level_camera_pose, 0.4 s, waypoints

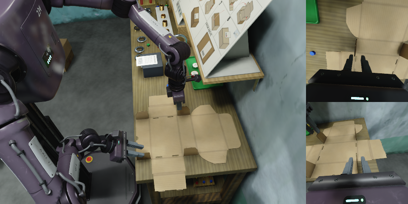R -113 827 434, 79 61 8, 8 3 -100, 24. L 54 823 654, 7 100 0, 6 0 -100, 24. Base. Camera 916, -6 77 63, 100 8 0
R472707359579561508508503400024 L513706414507600500506500400024 B500500500

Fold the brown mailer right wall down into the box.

R472708358589545505506500400024 L514706414507600500506500400024
